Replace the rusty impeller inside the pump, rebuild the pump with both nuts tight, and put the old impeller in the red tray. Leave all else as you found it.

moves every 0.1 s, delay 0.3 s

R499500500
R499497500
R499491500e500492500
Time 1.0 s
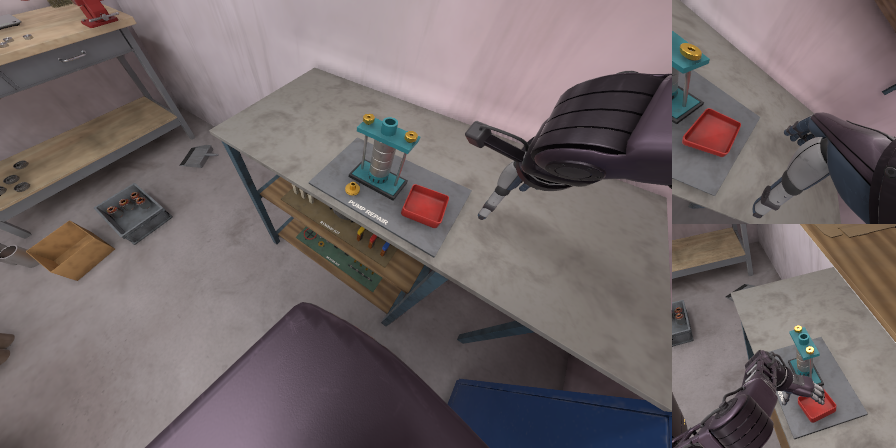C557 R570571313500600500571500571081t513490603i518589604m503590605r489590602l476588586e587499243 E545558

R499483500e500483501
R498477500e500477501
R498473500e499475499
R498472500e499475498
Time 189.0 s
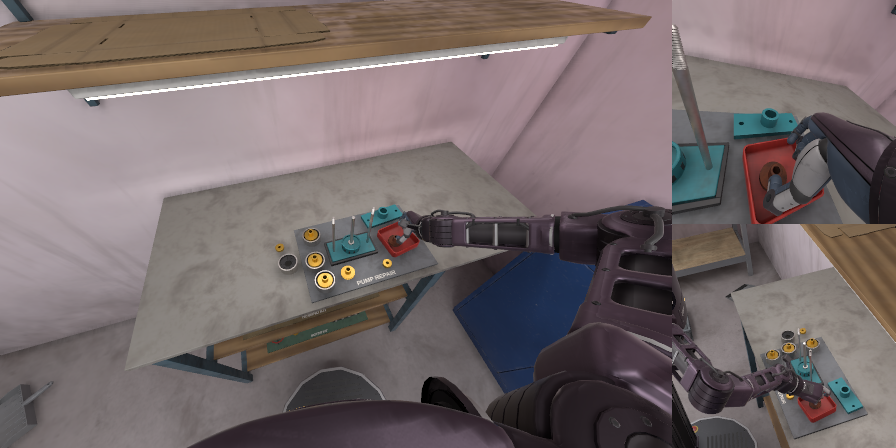C551 R551636356462592510526500597030t513510591i513569592m505536561r492534552l482533547e603559293 E493552

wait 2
Rt501499503i500503504m500500504
Rt502494510i502509511m499504519
Rt501487512i502516512m499520535
Rt500482509i504516507m500546536l500500501
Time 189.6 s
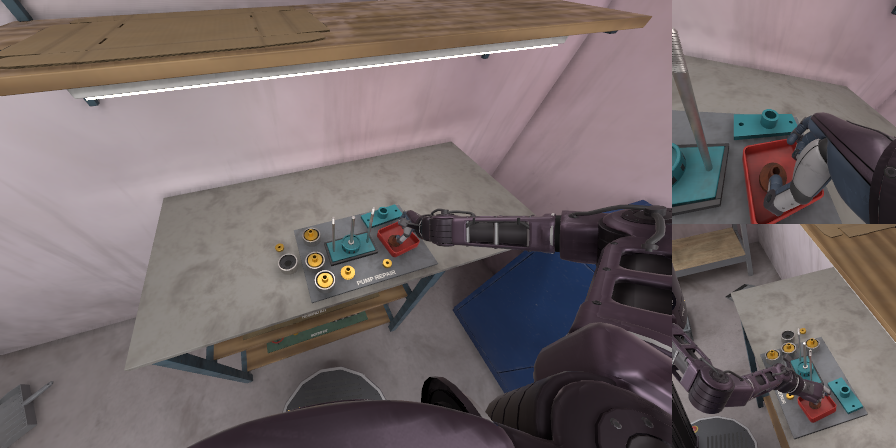C551 R551636357462592510526500597030t513510591i513568592m505536563r492533555l482532549e603559293 E493552

Rt499486503i505508502m501547522
Rt499493500i504503500m501530506
Rt499498499i503501500m501514500
hold
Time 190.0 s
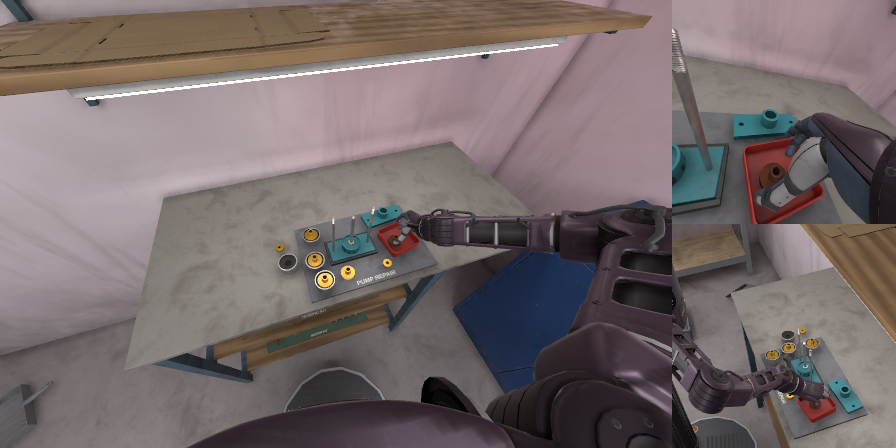C551 R551636357462592510526500597071t514494604i516588604m504567604r492533556l482532550e603559293 E493552

R499498499t499504501i501494501m500493500
R499493499t499516501i500488501m500489500
R499485499t500516501i500487500m500489500
R499471499t500512500i500489500m500488500
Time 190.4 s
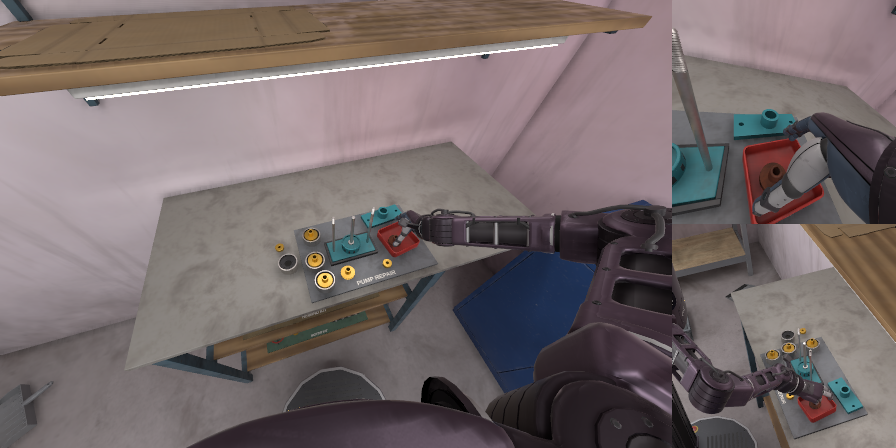C551 R551636357462592510526500597081t513490603i520589604m505589606r492533556l482532550e603559293 E493552

R499459499t500511500i500489500m500488500
R498450499t500513500i500488500m500488500
R495448496500501499500t500511500i500488500m500489500
R481458487499506495500t500505499i500498500m500497499e496479504
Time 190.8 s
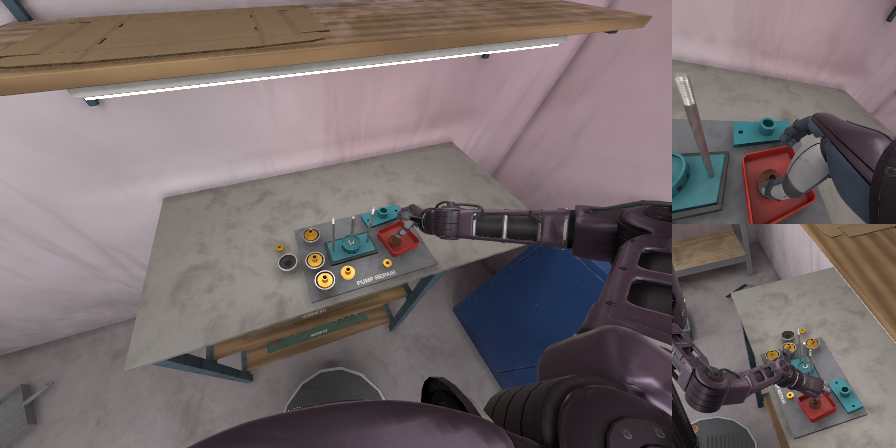C551 R551628356462592510526500597053t513507605i520573605m505573606r492533556l482532550e605555291 E493552

R467472478497511491500t501517495i499492498m500491497r500501498l501501498e483480522
R457484473495514489500t500504499i500496499m500497499r500501500l500501500e469483537
R454491471495515489500t502515496i499489498m500491498r500500498l500501499e454481546
R453495470494514489500t500501501i500499501m500499501r500500501l500500501e436464549
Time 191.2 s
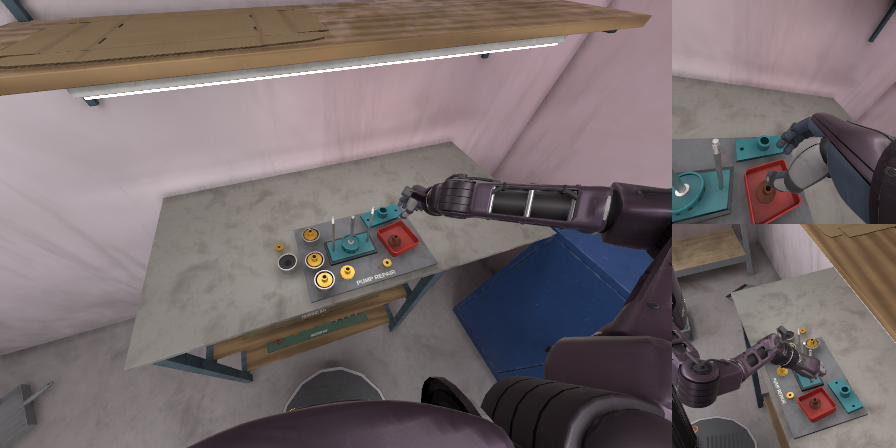C551 R546609353467594511531500595031t513519604i520562605m505562605r492533556l482532550e606546289 E493552

R454495470493515489500t500492502i501503501m500503501e415445545
R455495470493516488500e402441533
R457498470493516488500m500503501e403455519
R466515476494512491500e418480511
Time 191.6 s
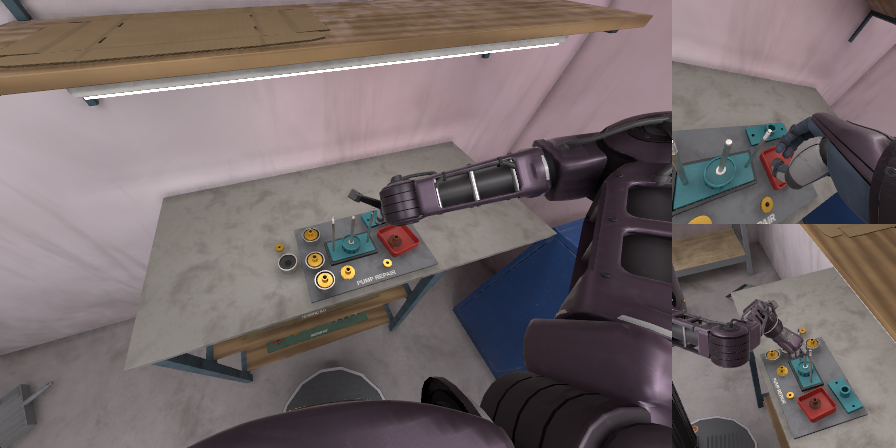C551 R529605341484598508550501587013t513530602i519555605m505555604r492534555l482533550e589536305 E493552

R477533484496508495500e441509511
R489548492498504498500e462530513
R496554497
R499552499e491547512
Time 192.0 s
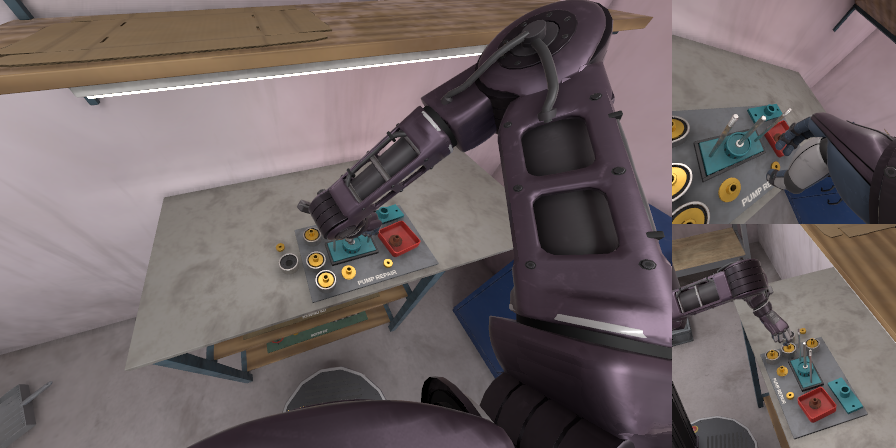C551 R515608330499600502566499575027t513520604i520559605m505559605r492534556l482533550e552519316 E493552

R499546499
R499533499
R499520498
R499509498
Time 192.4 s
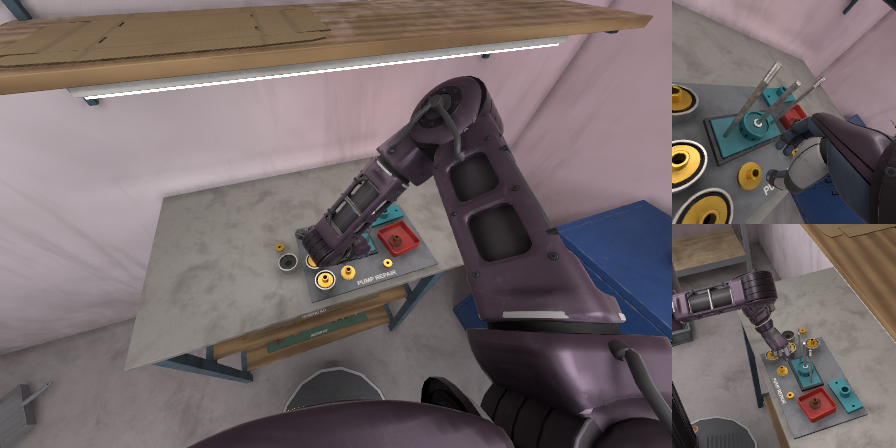C551 R513630329500600500567500574027t513519604i520559605m505559605r492534556l482533550e540535320 E493552

R500503499500500500500
hold
hold
hold
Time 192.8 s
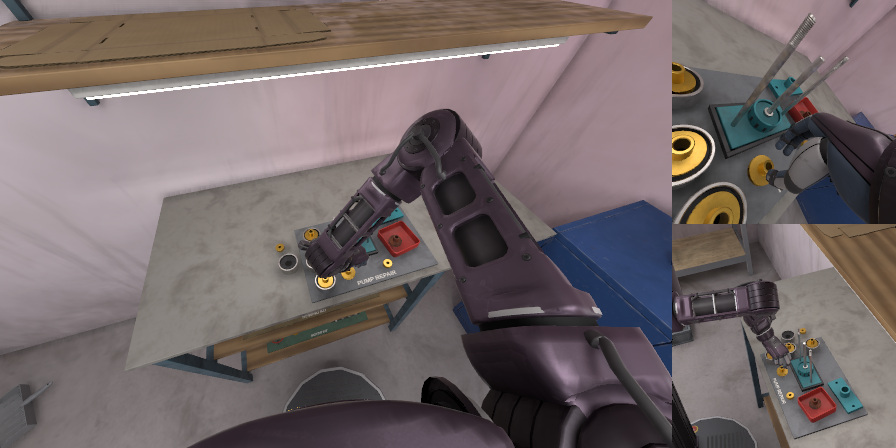C551 R513638329500600500567500574027t513519604i520559605m505559605r492534556l482533550e539544322 E493552

R499503499
R499508499
R499513499
R499516499
R499514499
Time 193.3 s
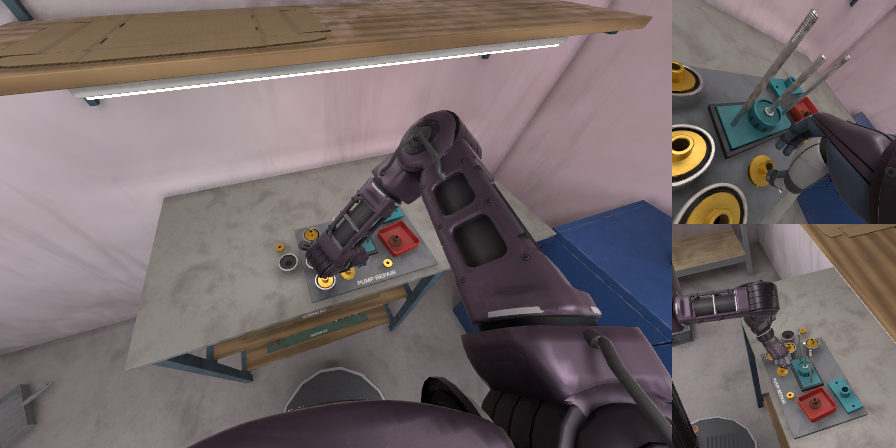C551 R513639329500600500567500574027t513519604i520559605m505559605r492534556l482533550e539544322 E493552

R499510499
R499505499e503508500
hold
hold
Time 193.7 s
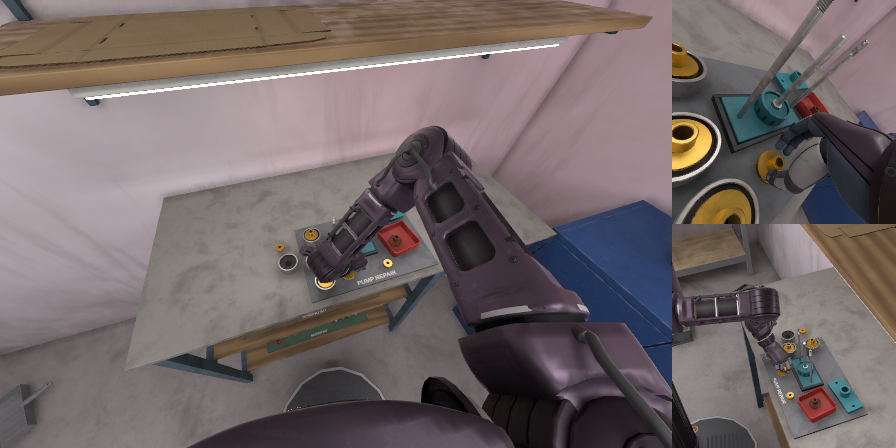C551 R513645329500600500567500574027t513519604i520559605m505559605r492534556l482533550e538550322 E493552

hold
Rt500505500i500495500m500495500
hold
Ri500495500m500495500
Rt500504500i500495500m500495500
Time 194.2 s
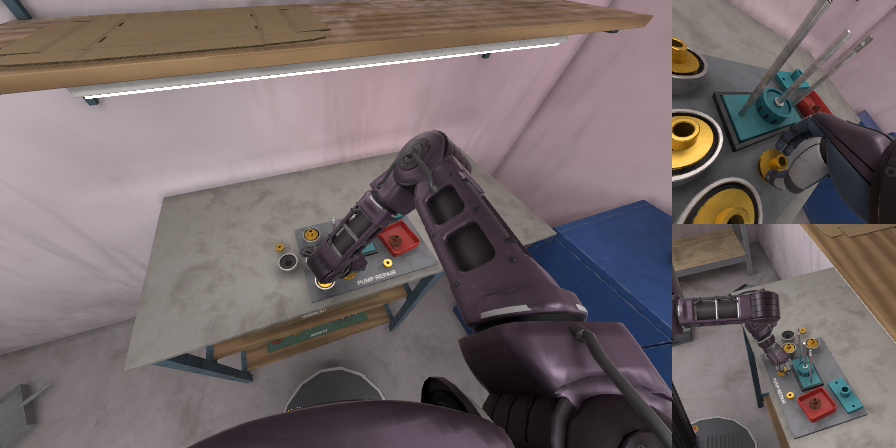C551 R513645329500600500567500574027t513519604i520559605m505559605r492534556l482533550e539551322 E493552

Ri500495500m500495500
Rt500503500i500495500m500495500
Rt499499500i500495500m500499500
Ri499494500
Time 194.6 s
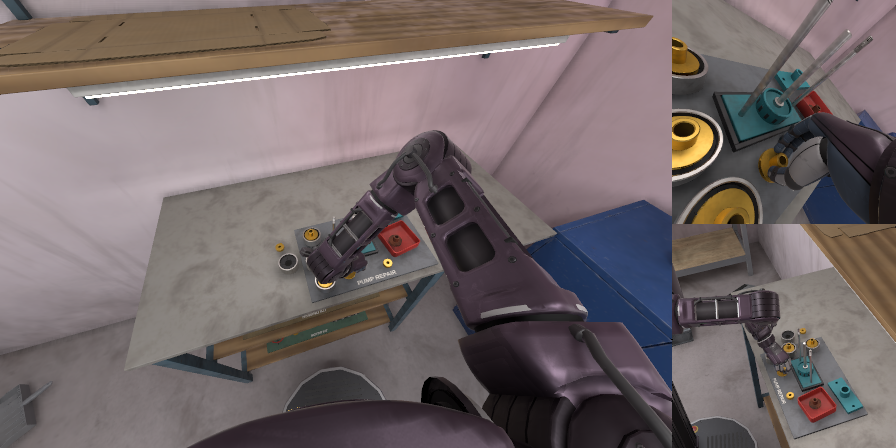C551 R513645329500600500567500574016t513524604i520553605m505553605r492534556l482533550e539551322 E493552

Rt500504499i499499499m500497499
Rt501511498i499499499m500495498r500500498l500500499
R499499499t502512497l501500498
R499493499t501510497i499497499m500495498r500500497
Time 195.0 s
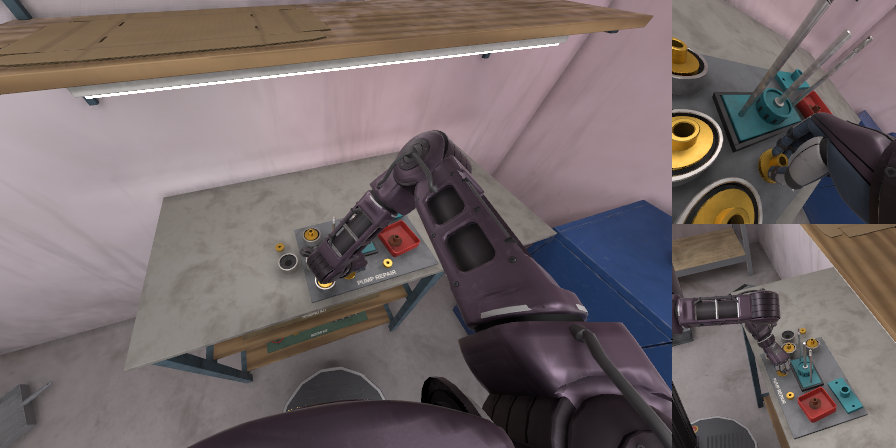C551 R513645329500600500567500574013t513524605i520547606m505551606r492534556l482533550e539551322 E493552

R499485499m499494498l501500498
R500470499t500508498r500500498l500500498
R500457499i500496498m499493497r500500498l500500498e508465498
R499448499t500510497i499495498m500493497r500500498l500500498e508456495
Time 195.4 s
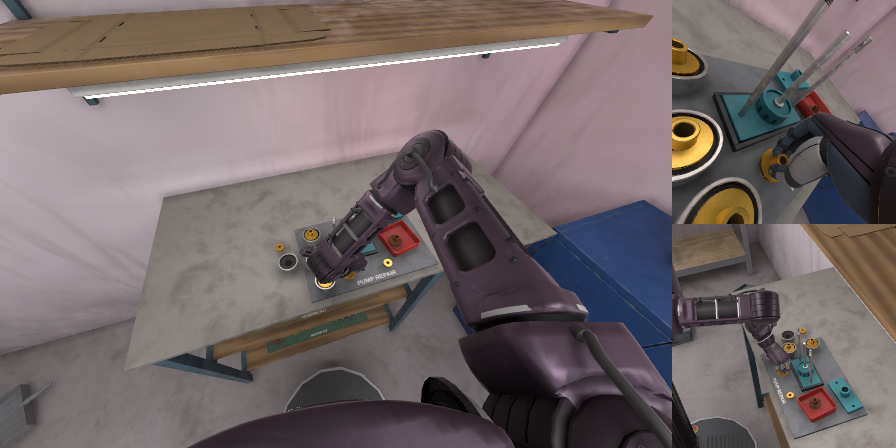C551 R513644329500600500567500574010t514527604i520548605m506551606r492534553l483533548e539551322 E493552

R499444499t500511497m500493497r500500498e507451491
R499444501t500512496i499496499m500492497r500500498l500501498e505445486
R500446506500498500500r500500498e507448483
R502458522500493500500r500501498l500501498e520468487
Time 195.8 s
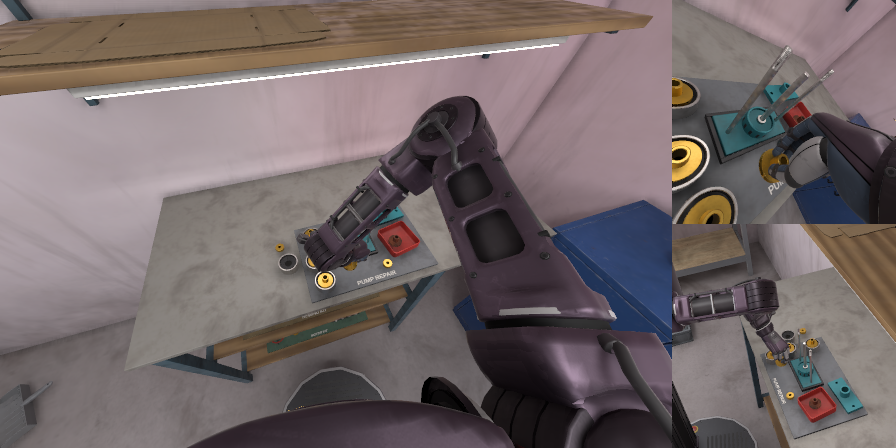C551 R513628329500600500567500574010t513526604i520547605m505550606r492534551l482533546e542537321 E493552

R505471539500489500500m500492496e528486492
R507482546500487500500
R507488543500488499500
R503498526500492499500r499501499l500501499
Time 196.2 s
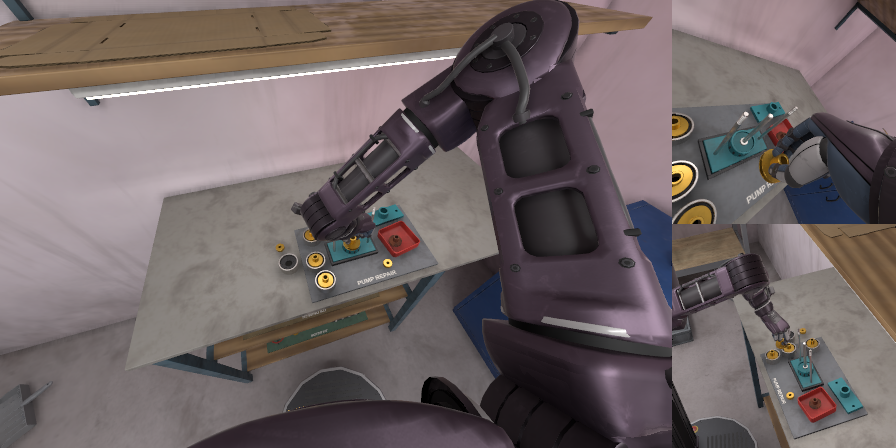C551 R513607333500600500564500577009t513527604i520547605m505551606r492534548l482534544e548518316 E493552

R500506510
R499507501
R499503499
hold
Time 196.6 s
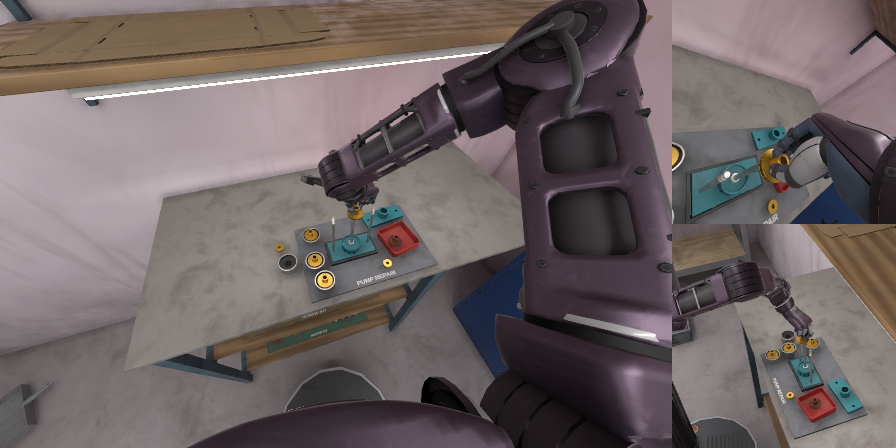C551 R516602349500600500551500586009t513527604i520547605m505550606r492535548l482535543e555518314 E493552

Rt499511497r500501500
hold
hold
R497502499500499501500
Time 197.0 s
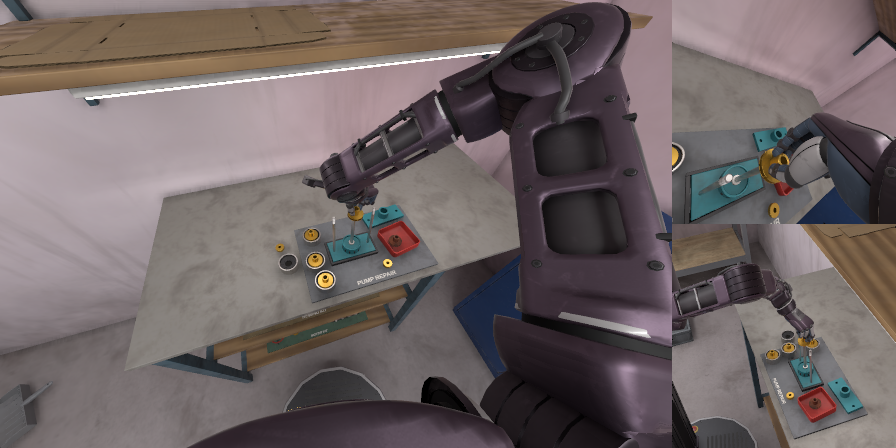C551 R516604350501600500551500586009t513527604i520547605m505550606r491535547l482535542e555519315 E493552

R496505499
R497506500
R498507499
R499507499
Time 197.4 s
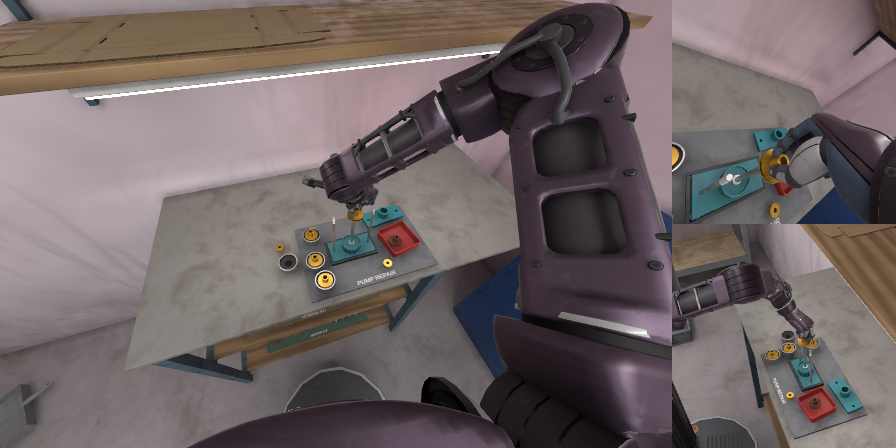C551 R516605350500600500550500586010t513526604i520546605m505550606r491536547l482535542e555520315 E493552

R500507498t500512496i500498499
R500508498
R499509499
hold
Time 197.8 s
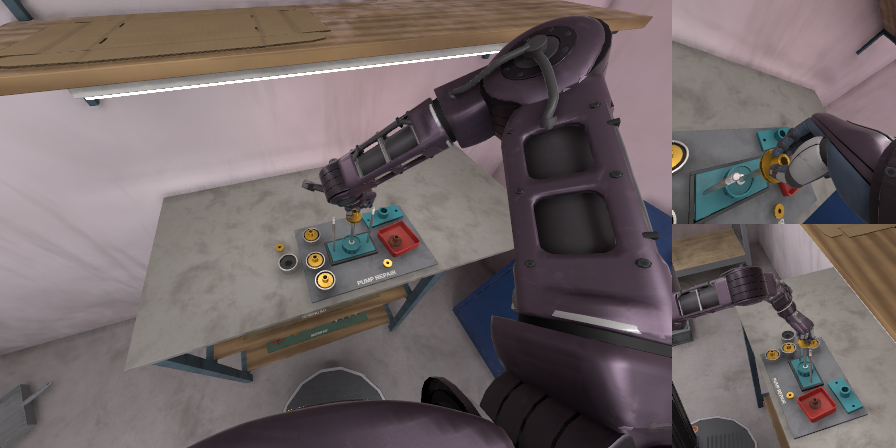C551 R515607351500600500550500587009t513526604i520546605m505550605r491536547l482535542e555522316 E493552

R499506499500500500500
hold
hold
R500510499
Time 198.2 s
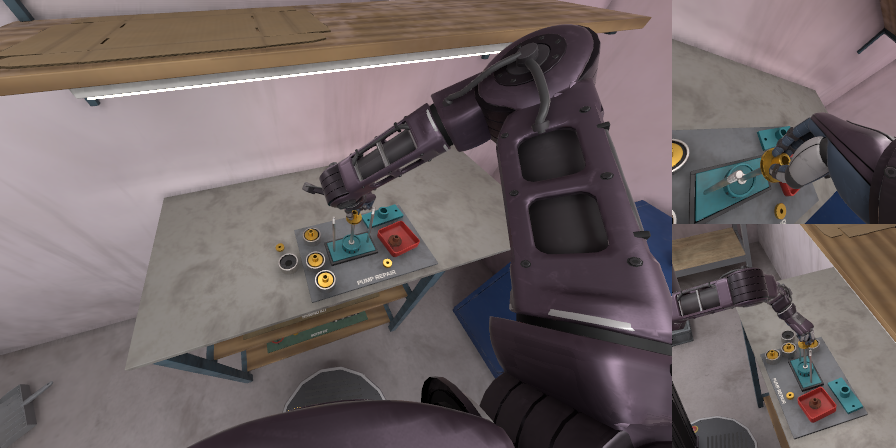C551 R515609351500600500550500587009t513527604i520546605m505550605r491536547l482535542e554523317 E493552

R500516499e495508503
R500521499501500502500
R500523499502500504500
R501523498504500508500e515524505
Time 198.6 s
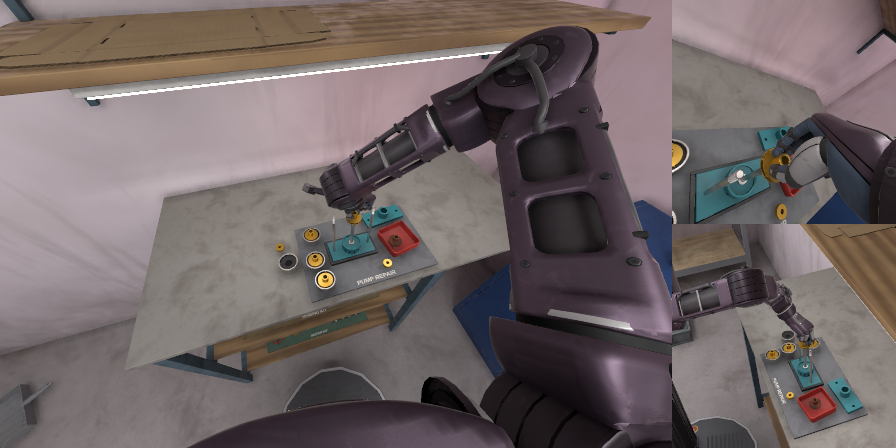C551 R515610351499600501550500587009t513527604i520546605m505550605r491536547l482535542e554524317 E493552

R501522498507500512500e527529503
R501521498508500515500e533535500
R501522498508500515500e532538498
R500522498506500512500e526537497
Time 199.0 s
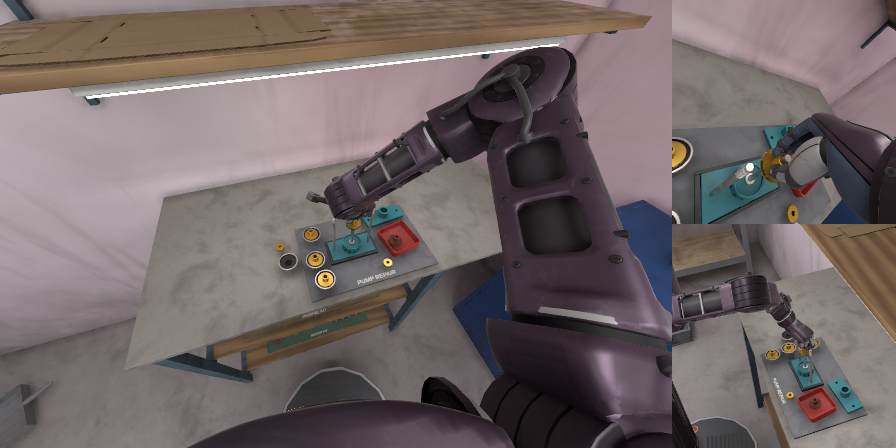C551 R515616351493600505550499587009t513527604i520546605m505550605r491536547l482535542e556529319 E493552

R499524498504500509500e521538496
R499528499502500505500
R498531499
R498529499e504534497
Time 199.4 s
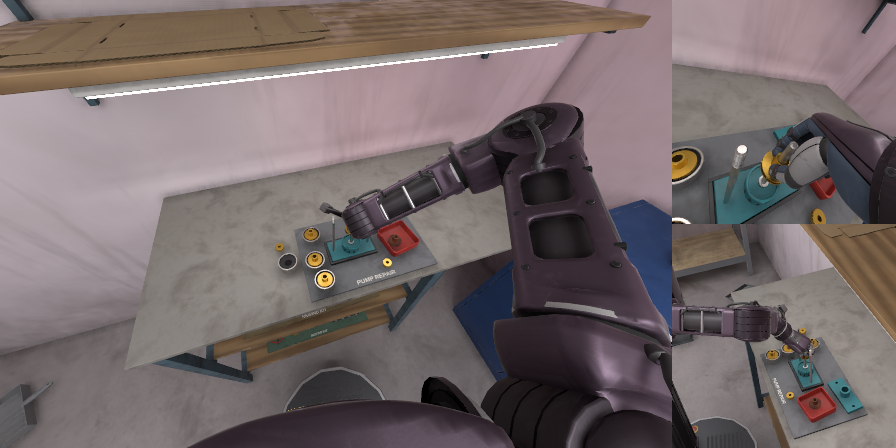C551 R515623351475595515550499587010t513526604i520547605m505550604r491536547l482535542e568542318 E493552

R498525499m500494499e508536494
R498522499e503526496
R498519499
R498513499
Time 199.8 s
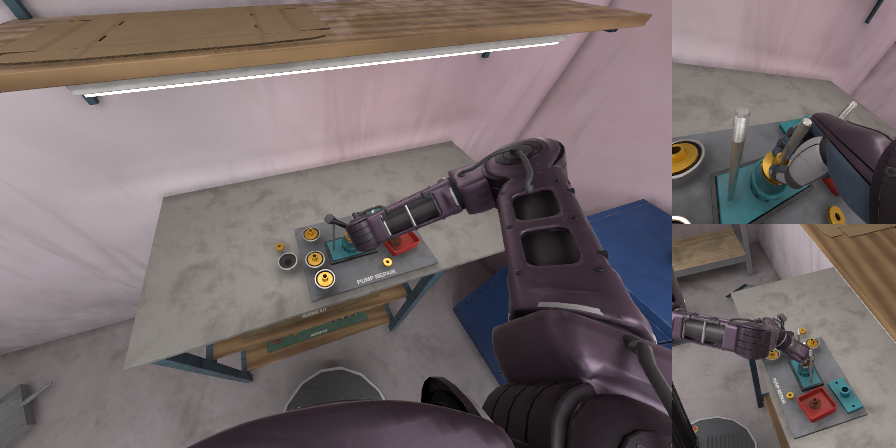C551 R515631351471594518550499586010t513526604i520547605m505550604r491536547l482535542e571553317 E493552

R498509499t501512496i499496498
hold
hold
Rt500506499i499498500m500497500
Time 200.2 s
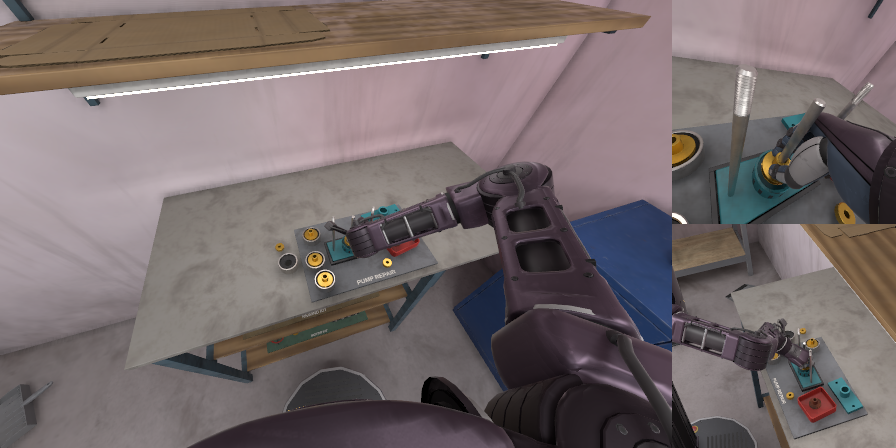C551 R515636351471594518550499586010t513526604i520547605m505550603r491536547l482535542e572560317 E493552

R498509499499499501500t500501500i500500501m500500501
Rt500498500i500502500m500502500
R498509499499500500500t500496500i500504499m500504500
Rt499493501i501511500m500508502r500500501l500500501
R498507499t499491501i500512500m500510503r500500503l500498504
R499501499t498489501i500508500m500512504r500499503l500499503
